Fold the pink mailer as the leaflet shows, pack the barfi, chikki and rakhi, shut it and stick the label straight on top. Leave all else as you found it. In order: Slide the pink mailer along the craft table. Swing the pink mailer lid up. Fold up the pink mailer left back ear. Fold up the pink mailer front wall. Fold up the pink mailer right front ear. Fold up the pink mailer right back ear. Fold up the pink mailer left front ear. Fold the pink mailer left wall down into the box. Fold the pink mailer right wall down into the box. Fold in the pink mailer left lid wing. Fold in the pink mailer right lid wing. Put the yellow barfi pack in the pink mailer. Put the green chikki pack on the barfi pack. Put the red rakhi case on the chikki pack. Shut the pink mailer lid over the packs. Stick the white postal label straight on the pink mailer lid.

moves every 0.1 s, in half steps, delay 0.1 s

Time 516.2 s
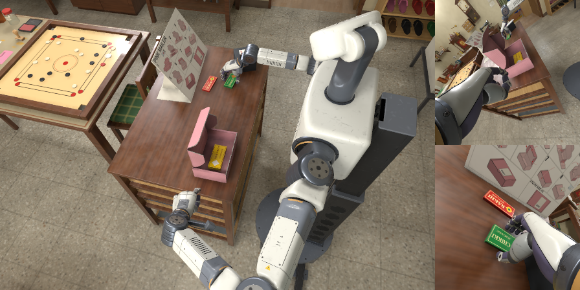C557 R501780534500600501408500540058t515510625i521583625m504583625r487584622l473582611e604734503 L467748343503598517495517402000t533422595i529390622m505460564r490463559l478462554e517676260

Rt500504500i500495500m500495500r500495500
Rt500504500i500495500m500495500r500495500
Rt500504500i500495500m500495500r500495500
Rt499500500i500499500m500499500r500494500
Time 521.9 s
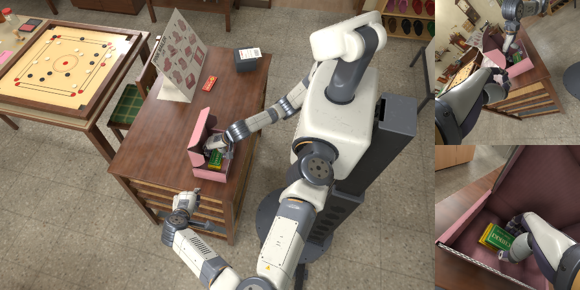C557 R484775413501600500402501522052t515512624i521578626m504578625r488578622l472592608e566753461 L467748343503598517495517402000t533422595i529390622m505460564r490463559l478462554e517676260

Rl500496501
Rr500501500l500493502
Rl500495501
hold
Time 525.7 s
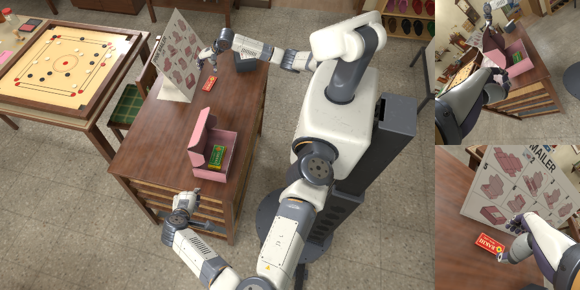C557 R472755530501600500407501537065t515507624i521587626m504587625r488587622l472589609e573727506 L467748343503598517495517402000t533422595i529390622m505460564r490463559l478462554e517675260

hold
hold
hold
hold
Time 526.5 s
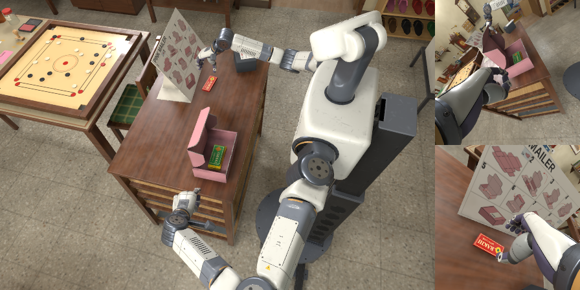C557 R472756530501600501407500537065t515507624i521587626m504587625r488587622l472589609e572727506 L467748343503598517495517402000t533422595i529390622m505460564r490463559l478462554e517675260

R500536500
R498570499
R498590496500502500500
R497582497
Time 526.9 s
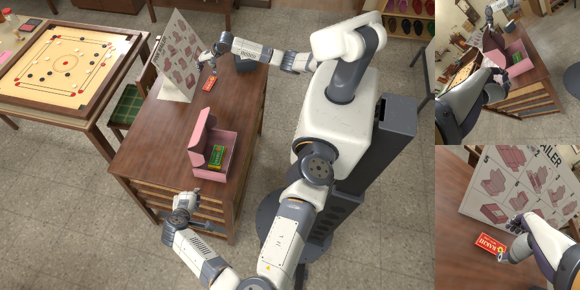C557 R472764530501600501407500537065t515507624i521587626m504587625r488587622l472589609e573731504 L467748343503598517495517402000t533422595i529390622m505460564r490463559l478462554e517675260

R498568499
R500552500
R500540500
R500532500
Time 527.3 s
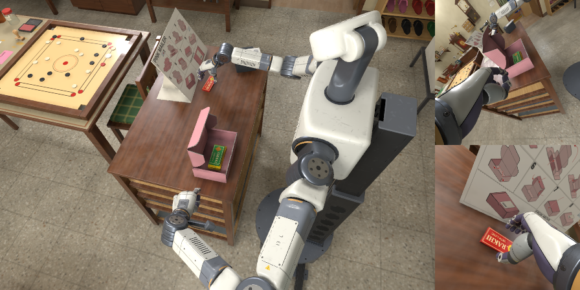C557 R471776530501600501408500538065t515507624i521587626m504587625r488587622l472589609e573733501 L467748343503598517495517402000t533422595i529390622m505460564r490463559l478462554e517675260

R502520501
hold
hold
hold
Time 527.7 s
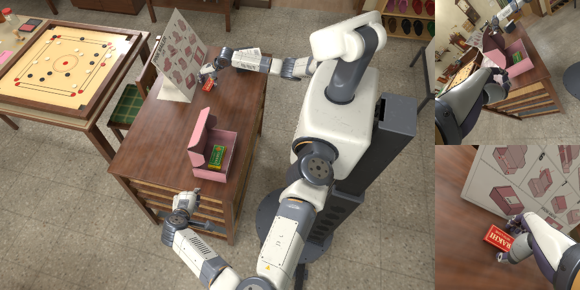C557 R471781530501600501408500538065t515507624i521587626m504587625r488587622l472589609e573734500 L467748343503598517495517402000t533422595i529390622m505460564r490463559l478462554e517675260

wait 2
Rt500505500i500496500m500495500r500495500l500495500
hold
Ri500496500m500495500r500495500l500496500
Rt500504500i500496500m500495500r500495500l500496500
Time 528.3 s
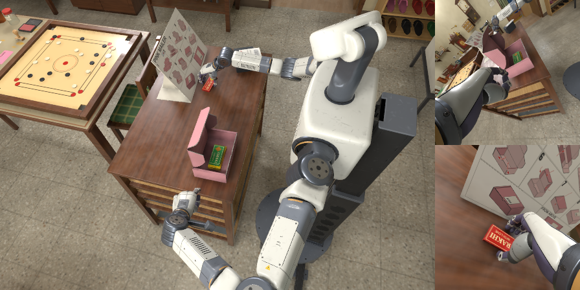C557 R471781530501600501408500538057t515511624i521583626m504582625r488583622l472584609e573734500 L467748343503598517495517402000t533422595i529390622m505460564r490463559l478462554e517675260

Rt500504500i500495500m500495500r500495500l500495500
Rt500504500i500495500m500495500r500495500
Rt500504500i500495500m500495500r500495500l500496500
Rt500504500i500495500m500495500r500495500l500495500
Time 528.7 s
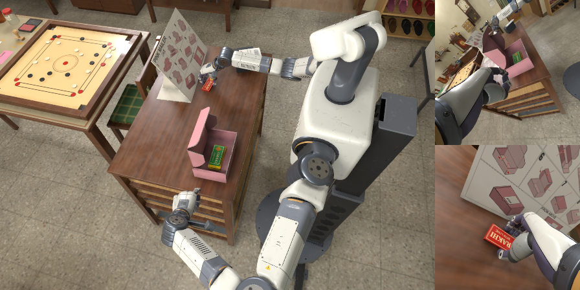C557 R471781530501600501408500538047t515515624i521577626m504577625r488577622l472579609e573734500 L467748343503598517495517402000t533422595i529390622m505460564r490463559l478462554e517675260

Rt500504500i500494500m500495500r500495500
Rt499500500i500494500m500495500r500495500l500495500
Rt500501500i500499500m500499500r500495500l500495500
Rt500507499i500498499
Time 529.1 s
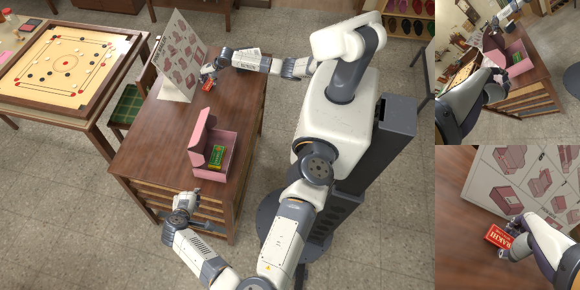C557 R471781530501600501408500538043t515515625i521573626m504572626r488571622l472573609e573734500 L467748343503598517495517402000t533422595i529390622m505460564r490463559l478462554e517675260

Rt501513498i500497499m500500499r500499500
Rt501515498i500495499m500498499
Rt500513498r500498499
Ri499493499m501496499l500499500
hold
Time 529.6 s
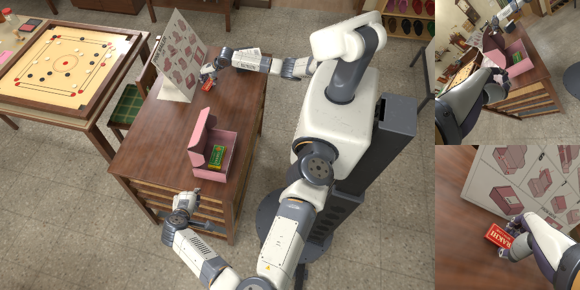C557 R471781530501600501408500538040t516518624i521574625m504573625r487572622l472570609e573734500 L467748343503598517495517402000t533422595i529390622m505460564r490463559l478462554e517675260

Rt499512498r500498500
Ri500493499m500496499
R500496500
R500472500
R498442499
R497410500
R500394497
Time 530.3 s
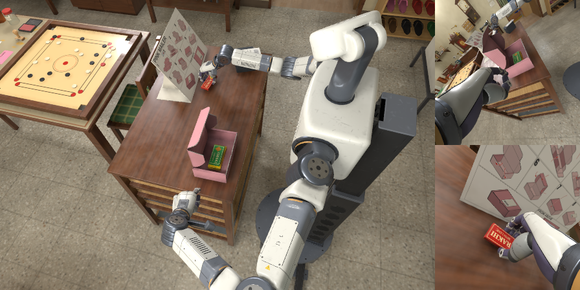C557 R471775530501600501408500538040t516518624i521573625m504573625r487572622l472570609e574733501 L467748343503598517495517402000t533422595i529390622m505460564r490463559l478462554e517675260

R506388487
R515396469498498499500
R529424439498496499500
R542456413500494500500
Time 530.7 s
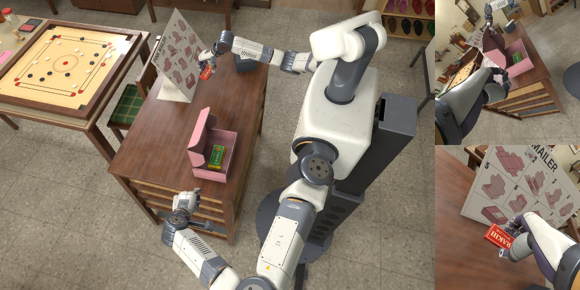C557 R473752526500600501407500538040t516518624i521573625m504573625r487572622l472570609e574728506 L467748343503598517495517402000t533422595i529390622m505460564r490463559l478462554e517675260

R549486396500494500500
R552496392498494499500
R552504392498494499500
R552506392498494499500
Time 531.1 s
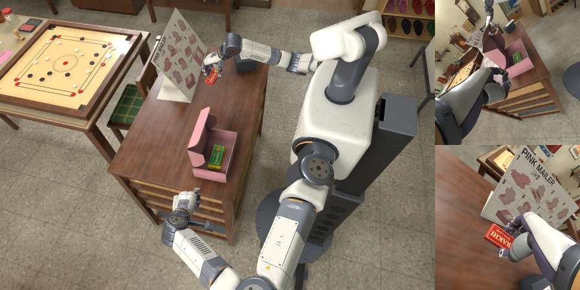C557 R483748506500600501406500534040t516518624i521573625m504573625r487572622l472570609e583732504 L467748343503598517495517402000t533422595i529390622m505460564r490463559l478462554e517675260

R552506392498494499500
R552504392498494499500
R550504394498494499500
R550506391498494499500
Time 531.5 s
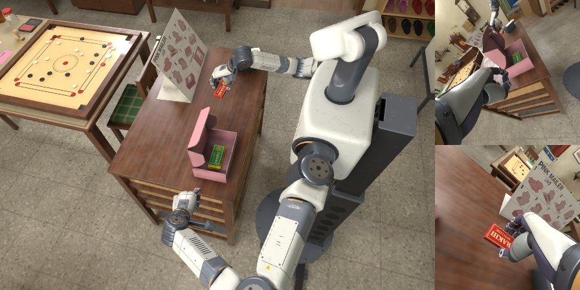C557 R492749488500600501405500531040t516518624i521573625m504573625r487572622l472570609e587736501 L467748343503598517495517402000t533422595i529390622m505460564r490463559l478462554e517675260

R550504394500494500500
R550504394500494500500
R546504390t499512498r501497499
R537504388498496499500
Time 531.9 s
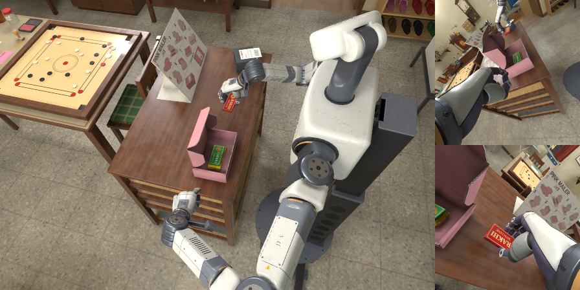C557 R504750464500600501404500527040t516518624i521573625m504573625r487572622l472570609e589743493 L467748343503598517495517402000t533422595i529390622m505460564r490463559l478462554e517675260

R516502386498496499500
R494500387498496499500
R476502384501496498500
R467502388501496498500e416518423
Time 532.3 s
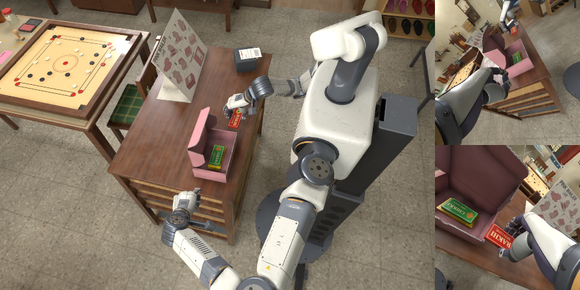C557 R507750444500600500403500525040t515518624i521573625m504573625r488571622l472570609e582749483 L467748343503598517495517402000t533422595i529390622m505460564r490463559l478462554e517675260

R463502387e420512421
R458506393e431506423
R443520409497498500500
R428536436
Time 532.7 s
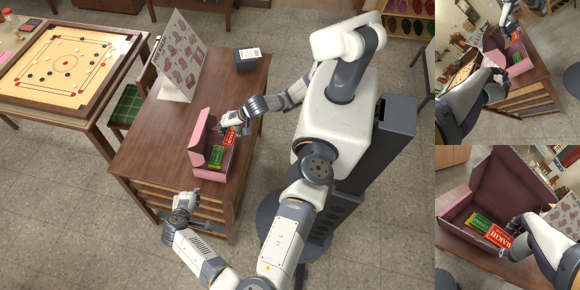C557 R499751421501600501403500523040t515518624i521573625m504573625r488571622l472570609e566751467 L467748343503598517495517402000t533422595i529390622m505460564r490463559l478462554e517675261

R428556467
R439570489500500500500
R463570501
R483560505
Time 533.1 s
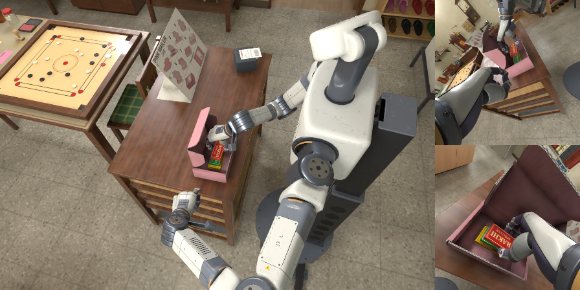C557 R486761412501600501402501522040t515518624i521573625m504573625r488571622l472570609e560751460 L467748343503598517495517402000t533422595i529390622m505460564r490463559l478462554e517675261

R495546506
R499534504
R499518502
R500508500
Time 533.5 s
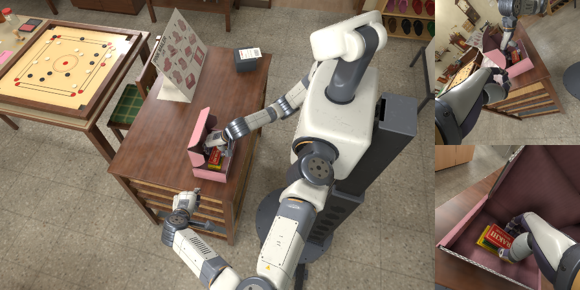C557 R484771413501600501402501522040t515518624i521573625m504573625r488571622l472570609e564752461 L467748343503598517495517402000t533422595i529390622m505460564r490463559l478462554e517675261

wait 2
Rt499506499i500497499m500499500r500499500
Rt500499500i500499500m500499500r500499500
Rt500498500i500502500m500502500r500502500l500502500
Rt500496500i500504500m500504500r500505500l500505500
Rt500495500i500508500m500508500r500507500l500513500
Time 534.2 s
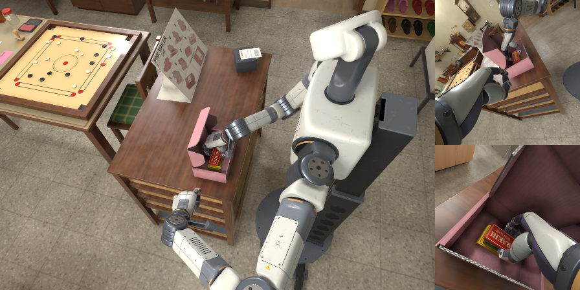C557 R484772413501600501403501522044t516515624i521574625m504574625r488572622l472571609e564752461 L467748343503598517495517402000t533422595i529390622m505460564r490463559l478462554e517675261

Ri500506500r500508500l500512500
Rt500499500m500504500
hold
hold
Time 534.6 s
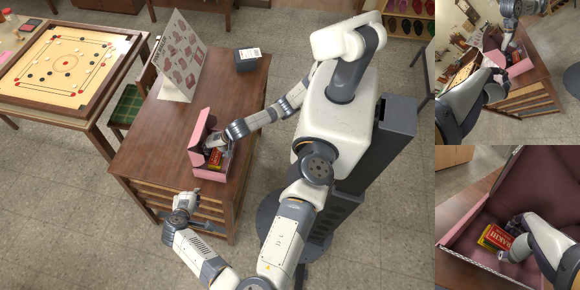C557 R484772413501600500403501522054t515512624i521581625m504581625r488581622l472583609e564753461 L467748343503598517495517402000t533422595i529390622m505460564r490463559l478462554e517675261

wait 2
Le503506500
Re498498506
Re496496507 Le504510498
hold
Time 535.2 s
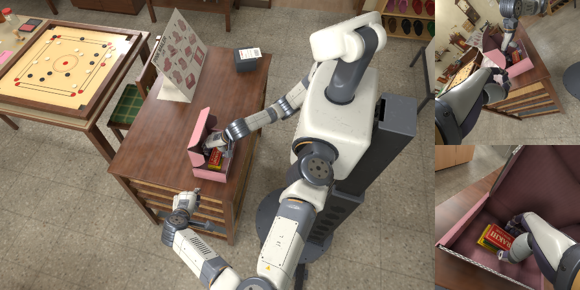C557 R484772413501600501403501522054t515512624i521581625m504581625r488581622l472583609e564752462 L467748343503598517495517402000t533422595i529390622m505460564r490463559l478462554e517676260

hold
hold
Le503504500
hold
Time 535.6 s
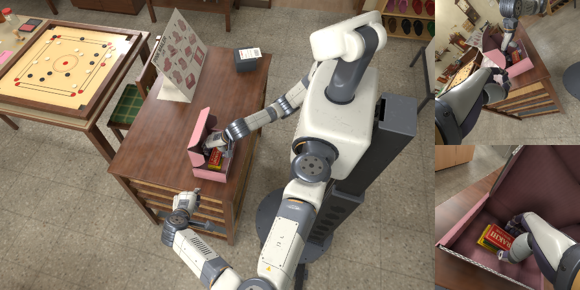C557 R484772413501600500403501522054t515512624i521581625m504581625r488581622l472583609e564752462 L467748343503598517495517402000t533422595i529390622m505460564r490463559l478462554e518677260

hold
Le502500501
Le502500501
Le502500501
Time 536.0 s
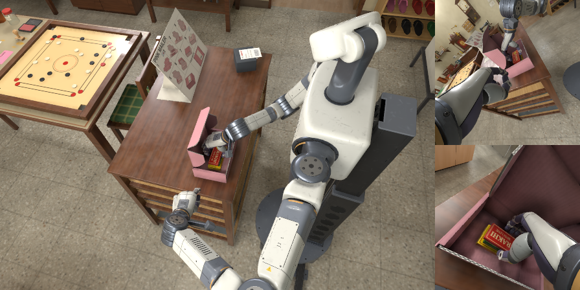C557 R484772413501600501403501522054t515512624i521581625m504581625r488581622l472583609e563753462 L467748343503598517495517402000t533422595i529390622m505460564r490463559l478462554e518677260

Le502500501
Le502500501
Le502500501
Le502500501
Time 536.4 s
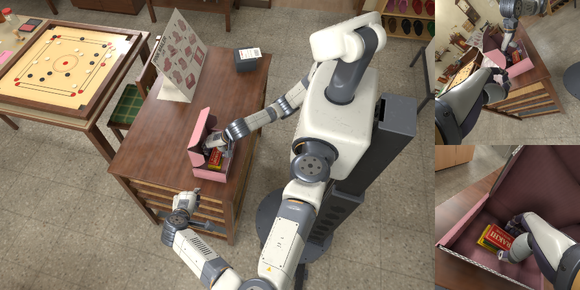C557 R484772413501600500403501522054t515512624i521581625m504581625r488581622l472583609e563753462 L467748343503598517495517402000t533422595i529390622m505460564r490463559l478462554e518677260

Le502500501
Le502502501
Le502502501
Le502502501
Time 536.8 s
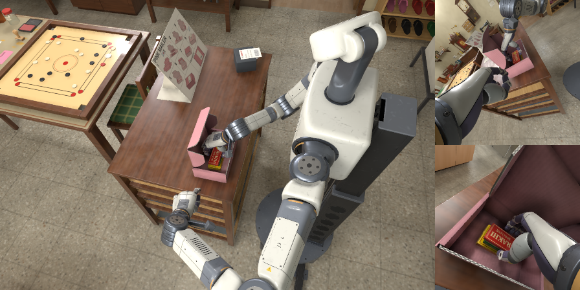C557 R484772413501600500403501522054t515512624i521581625m504581625r488581622l472583609e563753462 L467748343503598517495517402000t533422595i529390622m505460564r490463559l478462554e518678260

Le502500501
Le500500500
Le502500501
Le502500501
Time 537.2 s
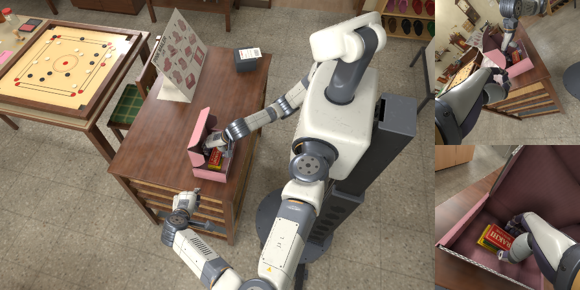C557 R484772413501600500403501522054t515512624i521581625m504581625r488581622l472583609e563753462 L467748343503598517495517402000t533422595i529390622m505460564r490463559l478462554e518678260

Le502502501
Le502502501
Re500500500 Le521562496
Le552672509
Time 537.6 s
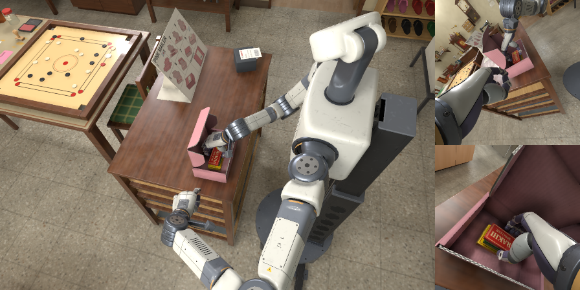C557 R484772413501600501403501522054t515512624i521581625m504581625r488581622l472583609e563753462 L467748343503598517495517402000t533422595i529390622m505460564r490463559l478462554e518678260

Le561694514
hold
hold
hold
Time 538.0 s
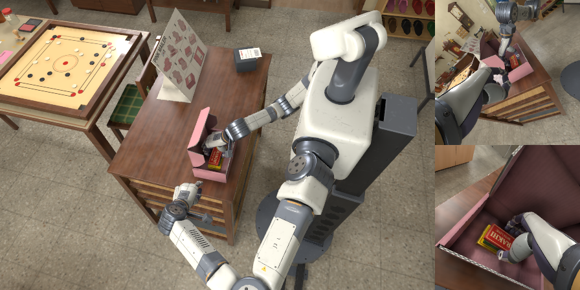C557 R484772413501600500403501522054t515512624i521581625m504581625r488581622l472583609e564752462 L468746352504598517484517403000t533422595i529390622m505460564r490463559l478462554e515690263

hold
hold
hold
R500500497 L500500482 B500500499
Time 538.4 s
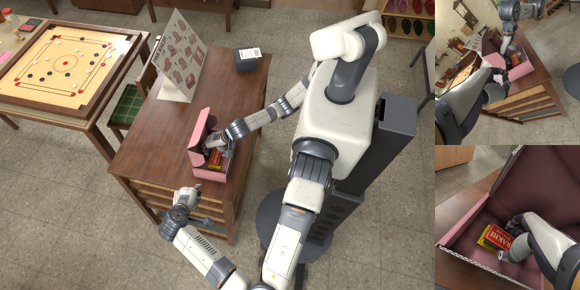C557 R484772413501600500403501522054t515512624i521581625m504581625r488581622l472583609e564752462 L467748345503598518493518402000t533422595i529390622m505460564r490463559l478462554e524702262

R497500495500498500500 L499498494499498502500 B500499496
R495500488500496500500 L502498488 B500499493
R495500481500496500500 L505500481500496500500 B500499490
R495500475500494500500 L507498472500494500500e526500490 B500498488
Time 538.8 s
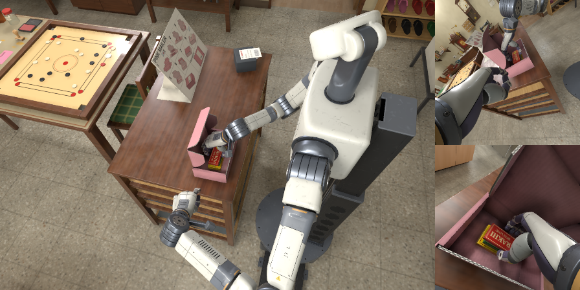C557 R484772413501600500402501522054t515512624i521581625m504581625r488581622l472583609e564752461 L467748343503599517495517402000t533422595i529390622m505460564r490463559l478462554e525701262

R493498471500494500500 L509500466500494500500 B500497486
R491500467500492500500 L509500464500492500500 B501497483
R491500464500492500500 L510500462500492500500 B501497481
R489500460500490500500 L511502455500492500500 B500497479
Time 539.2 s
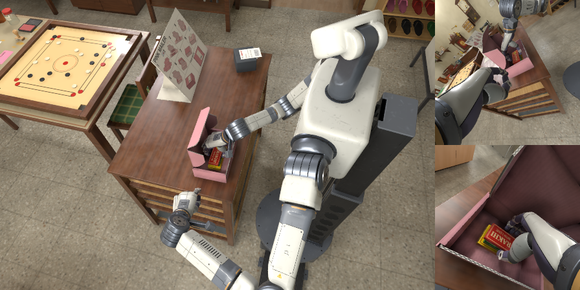C557 R484772413501600501402501522054t515512624i521581625m504581625r488581622l472583609e565752460 L467748343503598517495517402000t533422595i529390622m505460564r490463559l478462554e527703264

R491500457500490500500 L514500452500492500500 B500497478
R491500454499490502500 L516500449500490500500 B501497477
R490500456499490502500 L515500450500490500500 B501496477
R487500456500490500500 L512502450498490499500 B500496477
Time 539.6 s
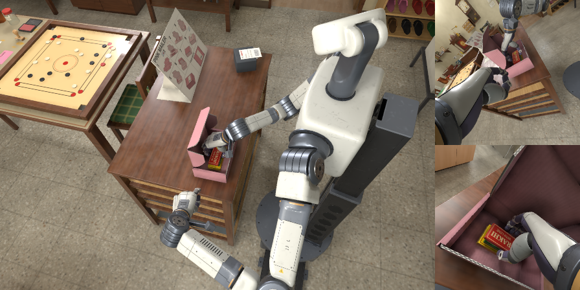C557 R484772412501600500402501522054t515512624i521581625m504581625r488581622l472583609e567751459 L467748343503598518495518402000t533422595i529390622m505460564r490463559l478462554e529707268

R490500456500490500500 L514500452498490499500 B501496477
R491498457500492500500 L514498452500490500500 B501497478
R492500460500492500500 L512500453500492500500 B501497479
R493500461500492500500 L513500456500492500500 B501497480
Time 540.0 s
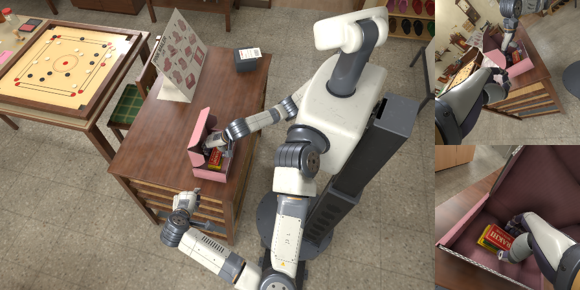C557 R484772413501600500402501522054t515512624i521581625m504581625r488581622l472583609e569751457 L467748343503598518496518402000t533422595i529390622m505460564r490463559l478462554e532711273

R492500465500492500500 L510500462500492500500e535502495 B500497483
R493500471500494500500 L510500469500494500500 B500498485
R495498475500494500500 L510500472500496500500 B501498488
R495500481e491494498 L505502478498496499500 B501499490
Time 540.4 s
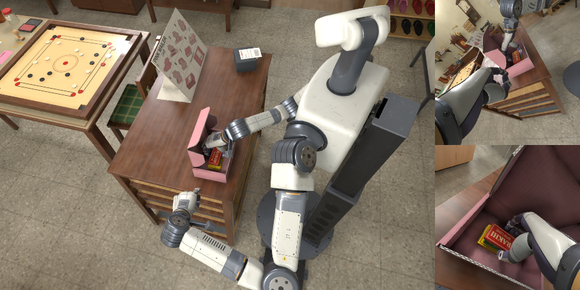C557 R484772413501600500402501522054t515512624i521581625m504581625r488581622l472583609e570750456 L467748343503598518495518402000t533422595i529390622m505460564r490463559l478462554e534713277

R496502486500496500500 L503502484 B501499493
L502500491500498500500 B500499496
R500500497
hold
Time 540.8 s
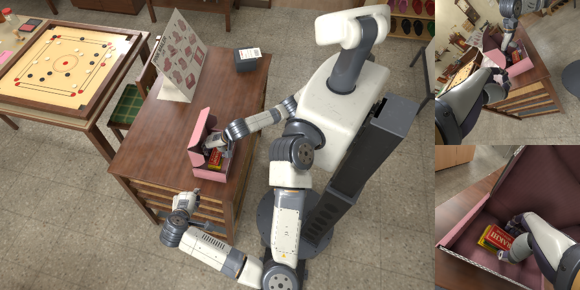C557 R484772413501600500402501522054t515512624i521581625m504581625r488581622l472583609e570749456 L467748343503598517496518402000t533422595i529390622m505460564r490463559l478462554e535713278

hold
hold
hold
hold
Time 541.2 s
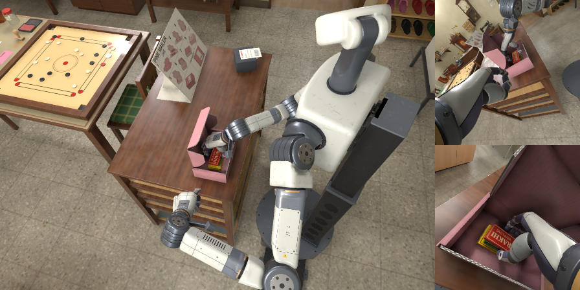C557 R484772412501600500402501522054t515512624i521581625m504581625r488581622l472583609e570749456 L467748343503598518496518402000t533422595i529390622m505460564r490463559l478462554e535713278

R500474500e479486519 L467510522508508499500
R503446500e460470540 L432522542517518498500
R521428499e455460559 L407530553520524498500
R544424500497500500500e463456568 L406530555520524498500
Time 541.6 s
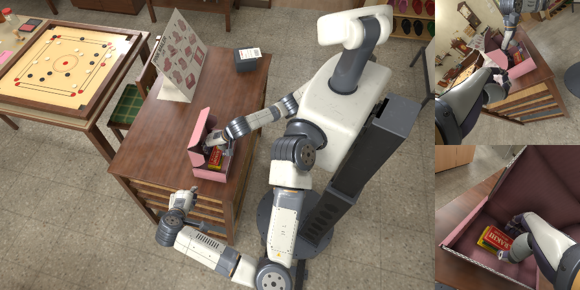C557 R484765412500600501402500522054t515512624i521581625m504581625r488581622l472583609e564744462 L459751348505597524488525404000t533422595i529390622m505460564r490463559l478462554e520712281

R559424504492498504500e481466567 L419526552517520498500
R559428510489498507500e502484551 L432522545517518498500
R558428514484498510500e519500536 L441526550516516500500
R554420519480498512500e526504532 L450530568516516500500
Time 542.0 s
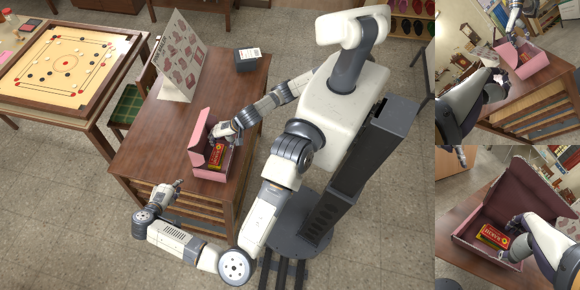C557 R495750413496600495402497521054t515512624i521581625m504581625r488581622l472583609e563740473 L443756358511593535475537410000t533422595i529390622m505460564r490463559l478462554e500713292

R541410523477498515500e522500531 L469536586511514499500
R521402525476498517500e500476547 L493536597506510499500
R494402523475496518500e476444568 L514536599
R468404517478496518500e461420576 L527536597500502503500
